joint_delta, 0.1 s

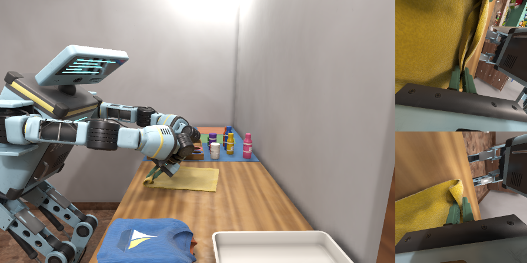R joints 123 9 -108 52 -45 103 -45, 516 -73 25, -68 12 -73, -73 1 68, 8. L joints 118 7 -96 46 123 -110 -45, 525 72 23, -68 -9 -73, -73 0 68, 8. Torso joints 305. Base. Camera 775 -1093 455, -6 97 -22, 100 7 2

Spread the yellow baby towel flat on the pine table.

R526517483541492447502499 L521528483558496559508496
